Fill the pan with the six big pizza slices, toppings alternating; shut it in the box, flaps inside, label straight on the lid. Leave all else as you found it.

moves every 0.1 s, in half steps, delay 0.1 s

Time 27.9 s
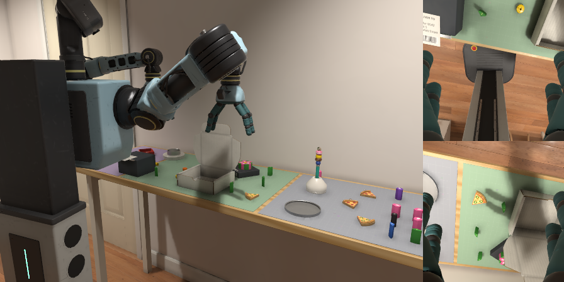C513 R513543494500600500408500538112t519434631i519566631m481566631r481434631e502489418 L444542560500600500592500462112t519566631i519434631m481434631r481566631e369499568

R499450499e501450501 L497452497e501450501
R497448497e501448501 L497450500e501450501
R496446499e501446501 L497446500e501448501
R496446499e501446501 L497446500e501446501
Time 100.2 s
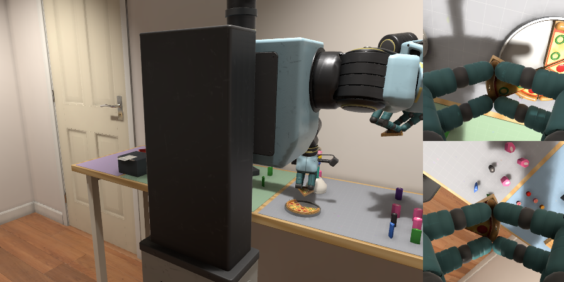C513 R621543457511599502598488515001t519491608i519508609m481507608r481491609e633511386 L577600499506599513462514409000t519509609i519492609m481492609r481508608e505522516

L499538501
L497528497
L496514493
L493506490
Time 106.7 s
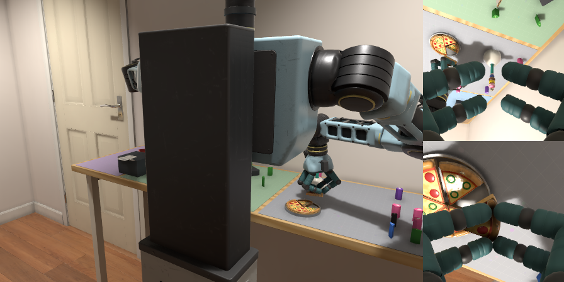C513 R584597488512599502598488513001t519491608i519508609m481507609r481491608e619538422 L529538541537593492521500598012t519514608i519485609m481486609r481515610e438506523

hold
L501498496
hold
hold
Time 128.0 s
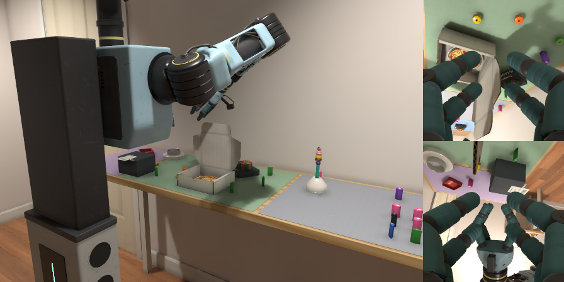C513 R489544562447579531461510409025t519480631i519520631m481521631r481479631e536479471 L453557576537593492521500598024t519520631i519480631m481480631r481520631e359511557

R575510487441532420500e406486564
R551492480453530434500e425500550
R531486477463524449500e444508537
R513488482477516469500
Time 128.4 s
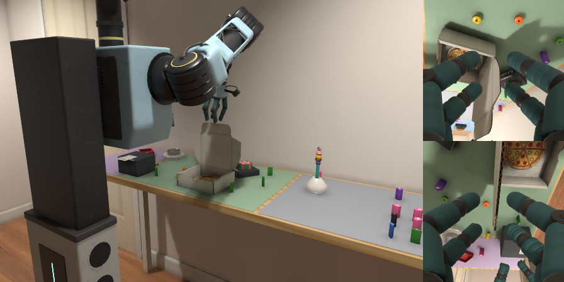C513 R503546560493600505447501415025t519480631i519520631m481521631r481479631e519474482 L453557576537593492521500598024t519520631i519480631m481480631r481520631e359511557

hold
hold
hold
R499500496
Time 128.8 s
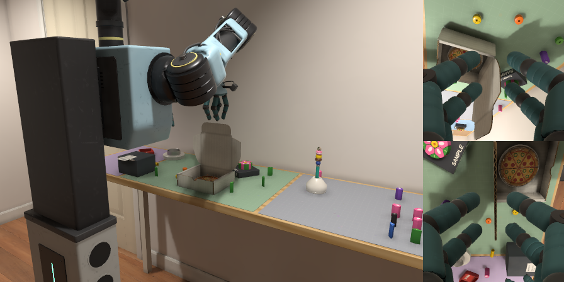C513 R504545558500600500444500417025t519480631i519520631m481521631r481479631e516474484 L453557576537593492521500598024t519520631i519480631m481480631r481520631e359511557

hold
hold
hold
R499500496
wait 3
R499508493501500499500
R496520490503500497500e510506496
R496532490e516516498
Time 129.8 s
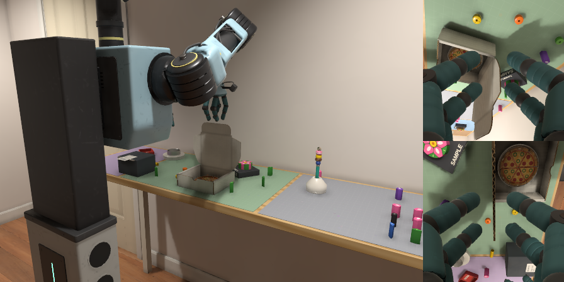C513 R503546558500600500444500417025t519480631i519520631m481521631r481479631e516474484 L453557576537593492521500598024t519520631i519480631m481480631r481520631e359511557

R499540493e516524504
R500540494501500499500
R500534497t500505500i500494500m500494500r500505500
hold
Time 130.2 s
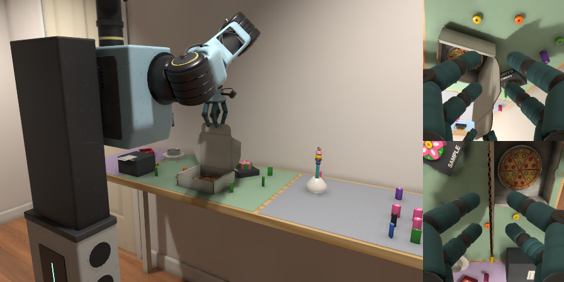C513 R503553557501600501444502417023t519481631i519519631m481520631r481480631e519477484 L453557576537593492521500598024t519520631i519480631m481480631r481520631e359511557

R500510497t500505500i500494500m500494500r500505500
Rt500505500i500494500m500494500r500505500
Rt500505500i500494500m500494500r500505500
Rt500505500i500494500m500494500r500505500
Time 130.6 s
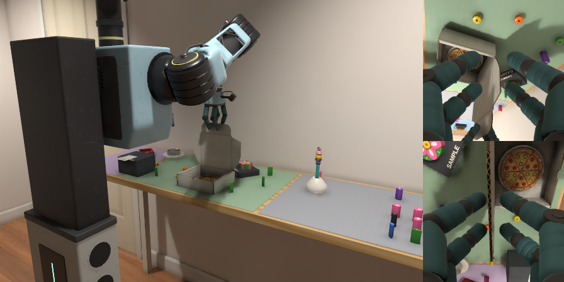C513 R503554557501600501444502417011t519487631i519513631m481513631r481486631e519478485 L453557576537593492521500598024t519520631i519480631m481480631r481520631e359511557

Rt500505500i500494500m500494500r500505500
Rt500505500i500494500m500494500r500505500
R500498494504500499500t500505500r500505500
R497500492521500487500t500500499i500499500m500499500r500503500
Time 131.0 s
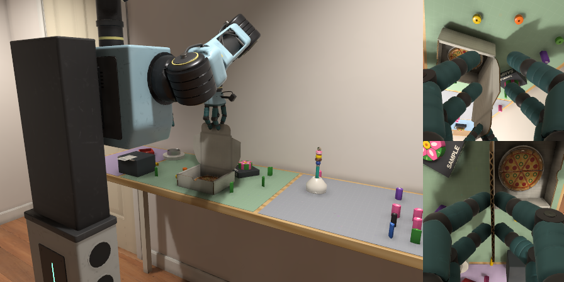C513 R503554557501600501444502417000t519491632i519507632m481508632r481491631e519478485 L453557576537593492521500598024t519520631i519480631m481480631r481520631e359511557

R496502487538500476500t500506497i500491496m500491496r500507497e510454467
R493504484551500466500t500510495i500484492m500484492r500514493e500440460
R493506482556500463500t500514493i500479488m500479488r500519489e490444465
R491508483559498460500e479452476
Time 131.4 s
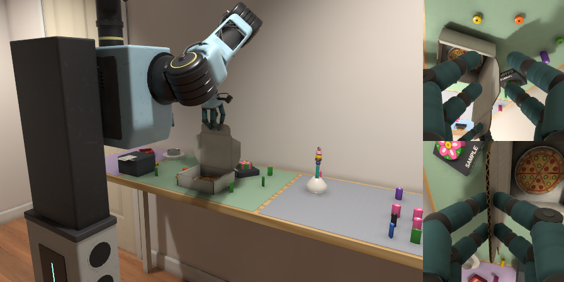C513 R503555557516596522446527420000t519492631i519506631m481506631r481492631e520471480 L452557576537593492521500598024t519520631i519480631m481480631r481520631e359511557

R493510482561498461500i500481490m500481490e474468489
R493514484559498463500i500482490m500482490e477490506
R493518487559498463500m500483491r500520489e482514521
R496520490561498461500e473532538
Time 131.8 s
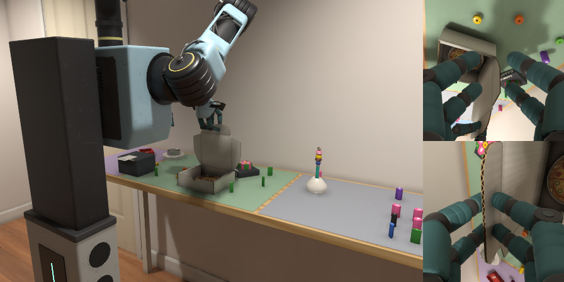C513 R502556555536578551457563435000t519491631i519505630m481504630r481490632e516465477 L452557576537593492521500598024t519520631i519480631m481480631r481520631e360511557

R496524493559500463500i500484492m500485492e474550550
R496530493546500473500e481558548
R494534492530500484500i500486493m500487493e495558540
R496540493517500491500i500483491m500484491e502556533
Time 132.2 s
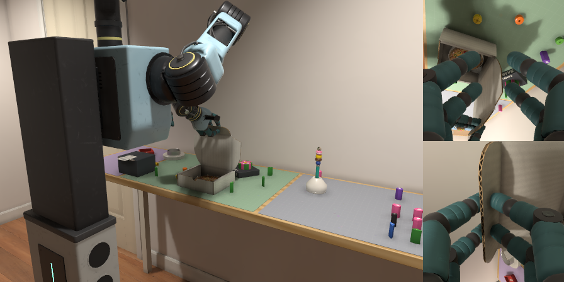C513 R501558554548551571472586457000t519490631i519504630m481503630r481490632e513470483 L452557576537593492521500598024t519520631i519480631m481480631r481520631e360511557

R499540496510500493500e504552527
R501532499t500514494i500482490m500482490r500520491
R501520499501500499500t500510496i500485492m500485492r500515494
R500504497497500503500t500503499i500494497m500494497r500505498
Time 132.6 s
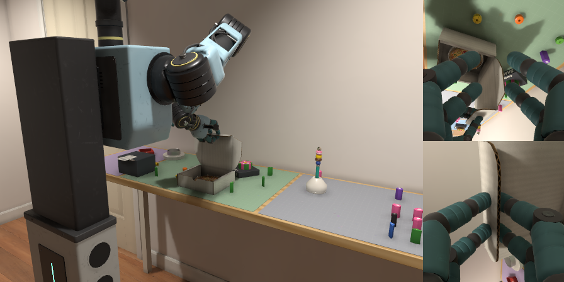C513 R501563553550545574475589463000t519491630i519506631m481505631r481491631e513477487 L453557576537593492521500598024t519520631i519480631m481480631r481520631e360511557

R499492496492500506500t500498500i500500499m500500499r500499500
R497478494486500509500t500496500i500502499m500502499r500496500
R497470492483500511500t500495500i500504499m500504499r500495500
R494468489485502510500t500488501i500514500m500514500r500489500
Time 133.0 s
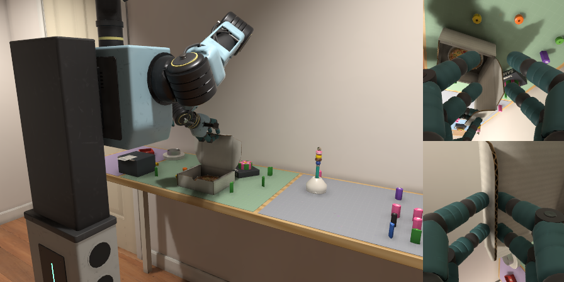C513 R500560553548551572472586458005t519487631i519508631m481508631r481487631e515475485 L453558576537593492521500598024t519520631i519480631m481480631r481520631e360511557

R490470482486502509500t500488500i500513500r500488499
R483466469t500494500r500492500
R480464461494500506500t499500500i500504500m500504500r500499500
R498472459493502513500t500502500e524472464
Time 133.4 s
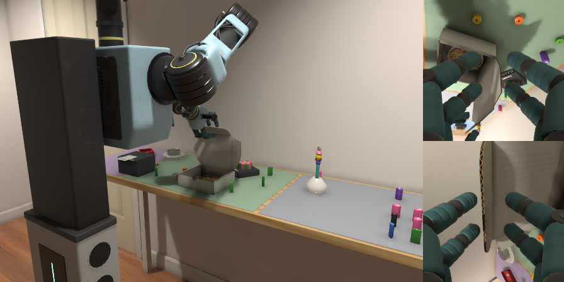C513 R498556550546557568468582453026t519477631i519520631m481520631r481477631e517471482 L453557576537593492521500598024t519520631i519480631m481480631r481520631e359511557

R520484463489504526500e548478452
R537492469483506534500
R545496469482508538500
R546496470480508540500
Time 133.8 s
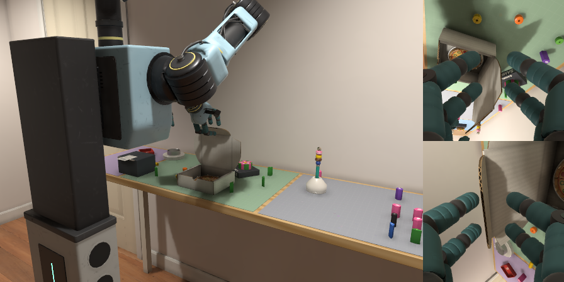C513 R500554544539567563456574448025t519479631i519520631m481520631r481479631e523467474 L453557576537593492521500598024t519520631i519480631m481480631r481520631e360511557

R546496470482508541500 L503500497
R548498471482508544500 L518502496501498501500
R551500471481508545500e577538419 L538506493
R554504477481508545500e570546426 L554508491
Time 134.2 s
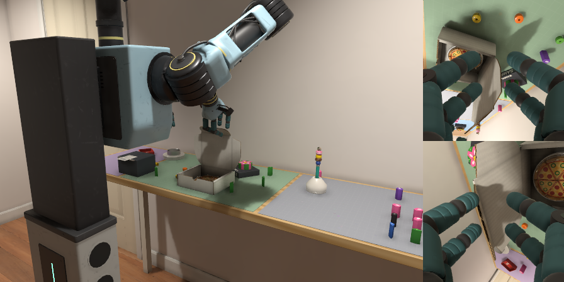C513 R509554538521583552436552443025t519479631i519520631m481520631r481479631e539469459 L455558576537593492521500598024t519520631i519480631m481480631r481520631e362512558

R555506481481508543500 L561510492
R552510490482508541500 L562510491
R548514497483506537500 L561508492
R545520505483506537500 L561508492
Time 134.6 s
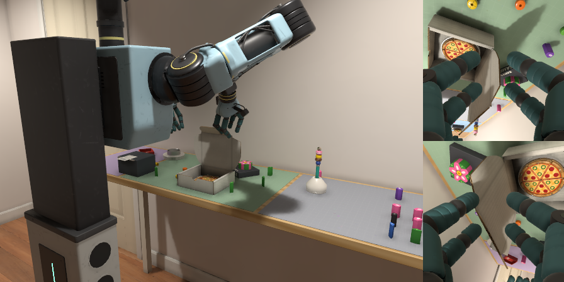C513 R516555536505590543425532442025t519479631i519520631m481520631r481479631e546475451 L464560575536593493521500598024t519520631i519480631m481480631r481520631e368513561

R547524512485506535500 L561510492
R551528517483506537500 L561510492
R551530519485506535500 L558510492
R537522514489506526500 L541506493
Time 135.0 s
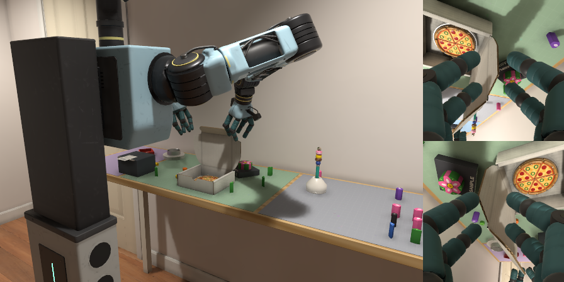C513 R524559538487593534419510443025t519479631i519520631m481520631r481479631e550483449 L474561574536593492521500598024t519520631i519480631m481480631r481520631e378514563

hold
hold
hold
R497498497500500500500
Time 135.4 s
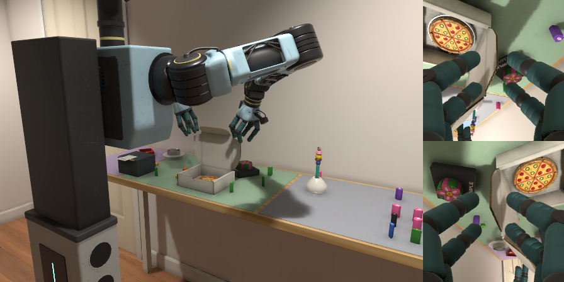C513 R527562540479593531417500444025t519479631i519520631m481520631r481479631e551488450 L478562573536593493521500598024t519520631i519480631m481480631r481520631e383515564

hold
L500500500
R500508497500502500500 L501508499500498500500
R499524496500506500500 L501522499500496500500
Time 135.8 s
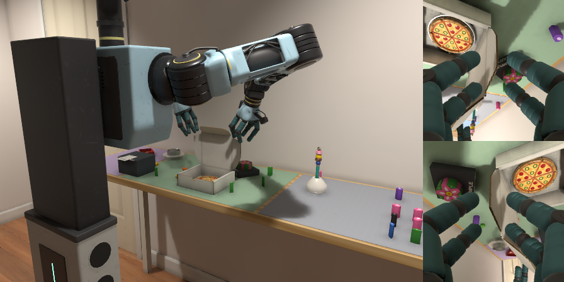C513 R527562540479593531417500444025t519479631i519520631m481520631r481479631e551488450 L478562573536593493520500598024t519520631i519480631m481480631r481520631e383515564

R497538494500512500500 L503536497500492500500
R496546496501516501500 L503544497500488500500
R496542496501518501500 L500540497500484497500
R496532496501518501500 L499532496500482497500
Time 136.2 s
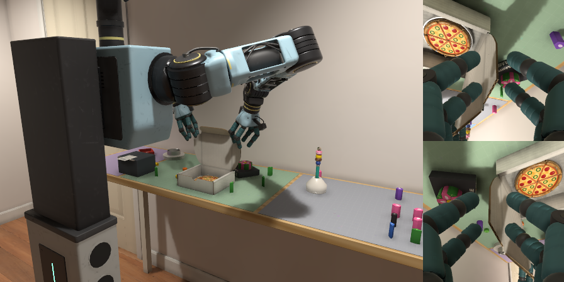C513 R527568539481593533413500450025t519479631i519520631m481520631r481479631e552490451 L479568573537593494516500599024t519520631i519480631m481480631r481520631e383517563

R496520496500514500500t500505500i500495500m500495500r500505500 L497520494501486499500t500496500i500505500m500504500r500495500
R496510496500510500500 L497510494500490500500
Ri500495500m500495500 Lt500496500i500505500m500504500r500495500
Rt500505500i500495500m500495500r500505500 Lt500496500i500505500m500504500r500495500
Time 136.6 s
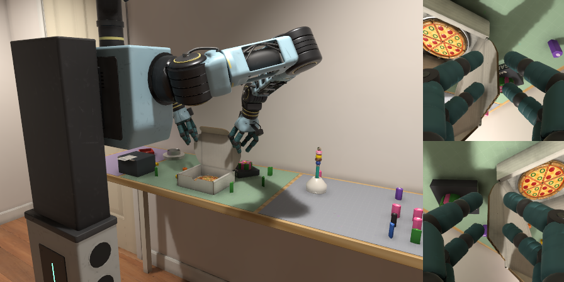C513 R527571539483592534410500457018t519483631i519516631m481517631r481483631e551490451 L479571573538593497508500600018t519517631i519483631m481483631r481517631e382519563

Ri500495500m500495500r500505500 L499500499500500500500t500496500i500505500m500504500r500495500
Rt500505500i500495500m500495500 Lt500496500i500505500m500504500r500495500
Rt500505500i500495500m500495500r500505500 Lt500496500i500505500m500504500r500495500
Rt500505500i500495500m500495500r500505500 Lt500496500i500505500m500504500r500495500
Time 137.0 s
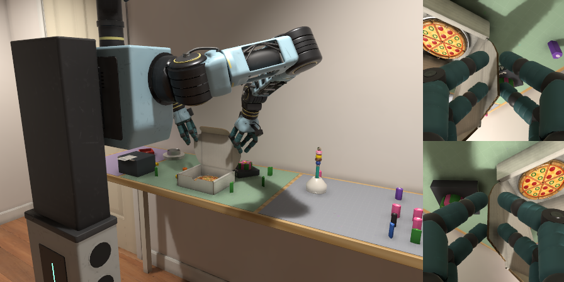C513 R527571539483592534410500457007t519488631i519511631m481511631r481488631e551490451 L479571573538593497508500600008t519512631i519489631m481487631r481511631e382519563

Rt500505500i500495500m500495500r500505500 Lt500496500i500505500m500504500r500495500
Rt500505500i500495500m500495500r500499500 Lt500496500i500505500m500499500r500495500
Rt500501499i500498499m500497498r500503498 Lt500496500m500499500r500500499
Rt500504497i500492495m500490495r500511495 Lt500499500i500501499m500502499r500498499
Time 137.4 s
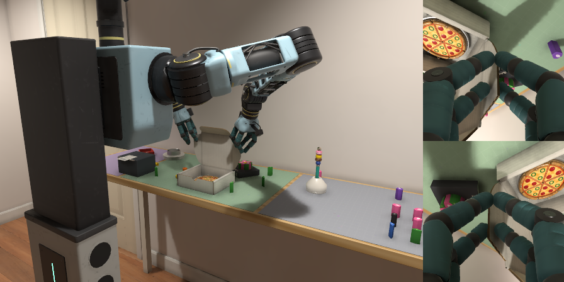C513 R527571539483592534410500457000t519493631i519507632m481508632r481489632e551490451 L479571573538593497508500600000t519508631i519494631m481488631r481508632e382519563

R496500496500512500500t500501498i500496497m500495497r500507497 L500500494500488500500t500497498i500507497m500509497r500492497e499492501
R490500493500536500500r500506498e503504494 L498498487501464499500t500498499i500505498m500507498r500494498
R483498489503556500500e503504494 L497498480500442497500t500498499i500505498r500494498
R479498487503570500500t500502500i500497499 L497498475501430496500i500504498
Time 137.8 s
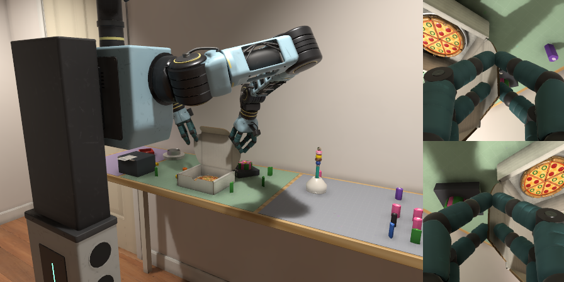C513 R526572539487592536406500467000t519493630i519506630m481508631r481490631e551490451 L479572572538593502497500600000t519508631i519495631m481489631r481507631e382518563

R474498489504574501500e496496510 L500500472501426496500
R473500490504576501500e493502521 L501500470501426496500
R472500495504576501500i500497499e490508530 L504498470501424496500
R470498496504576499500e489522540 L507498470501424496500
